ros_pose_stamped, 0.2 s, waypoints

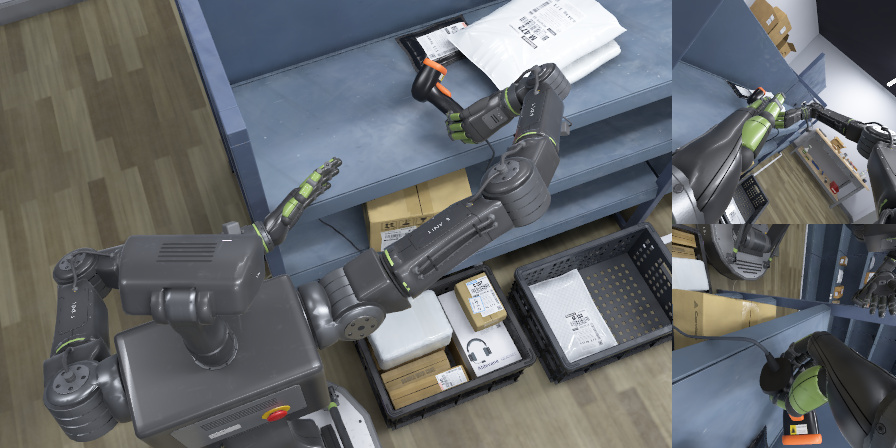R 388 -612 1007, 71 8 -70, -38 88 -28, 29, tips 14 23 124, 23 65 125, 2 68 125, -13 64 122, -28 63 109. L 226 -272 1115, -48 -88 -4, -87 48 -11, 30, tips 56 -104 74, 27 -144 97, 4 -153 102, -18 -145 97, -40 -123 85. Camera -346 -106 2211, 45 -12 -89, -35 -94 -5
right_pose: {position: {x: 0.3883, y: -0.6124, z: 1.0068}, orientation: {x: -0.235, y: 0.892, z: -0.056, w: 0.382}}
right_gripper: {position: 0.0286}
right_thumb: {thumb_x: 0.0141, thumb_y: 0.0229, thumb_z: 0.1244}
right_index: {index_x: 0.0227, index_y: 0.0650, index_z: 0.1255}
right_middle: {middle_x: 0.0025, middle_y: 0.0682, middle_z: 0.1253}
right_ring: {ring_x: -0.0130, ring_y: 0.0641, ring_z: 0.1222}
right_little: {little_x: -0.0279, little_y: 0.0627, little_z: 0.1089}
left_pose: {position: {x: 0.2258, y: -0.2718, z: 1.1147}, orientation: {x: 0.333, y: -0.638, z: 0.387, w: 0.577}}
left_gripper: {position: 0.0297}
left_thumb: {thumb_x: 0.0558, thumb_y: -0.1039, thumb_z: 0.0743}
left_index: {index_x: 0.0271, index_y: -0.1436, index_z: 0.0967}
left_middle: {middle_x: 0.0040, middle_y: -0.1534, middle_z: 0.1020}
left_ring: {ring_x: -0.0178, ring_y: -0.1449, ring_z: 0.0974}
left_little: {little_x: -0.0401, little_y: -0.1232, little_z: 0.0846}

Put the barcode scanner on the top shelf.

right_pose: {position: {x: 0.3906, y: -0.6133, z: 1.0032}, orientation: {x: -0.238, y: 0.892, z: -0.050, w: 0.381}}
right_gripper: {position: 0.0138}
right_thumb: {thumb_x: 0.0170, thumb_y: 0.0629, thumb_z: 0.1083}
right_index: {index_x: 0.0206, index_y: 0.0448, index_z: 0.1176}
right_middle: {middle_x: 0.0037, middle_y: 0.0536, middle_z: 0.1195}
right_ring: {ring_x: -0.0128, ring_y: 0.0608, ring_z: 0.1208}
right_little: {little_x: -0.0277, little_y: 0.0635, little_z: 0.1089}
left_pose: {position: {x: 0.2256, y: -0.2717, z: 1.1148}, orientation: {x: 0.333, y: -0.638, z: 0.387, w: 0.576}}
left_thumb: {thumb_x: 0.0559, thumb_y: -0.1038, thumb_z: 0.0744}
left_index: {index_x: 0.0269, index_y: -0.1430, index_z: 0.0974}
left_middle: {middle_x: 0.0041, middle_y: -0.1525, middle_z: 0.1027}
left_ring: {ring_x: -0.0176, ring_y: -0.1443, ring_z: 0.0979}
left_little: {little_x: -0.0397, little_y: -0.1230, little_z: 0.0850}
